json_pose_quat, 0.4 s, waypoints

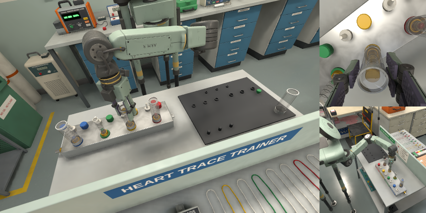R 648 -246 137, 0 0 -100, 57 82 0, 44. Base. Camera 1040 -175 521, -69 11 -71, 26 96 -11
{"arm": {"position": [0.648, -0.246, 0.137], "rotation": [0.000, 0.296, 0.955, 0.002], "gripper": 0.044}, "base": [0.000, 0.000, 0.000]}

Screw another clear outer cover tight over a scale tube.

{"arm": {"rotation": [0.000, -0.149, 0.989, 0.001]}}
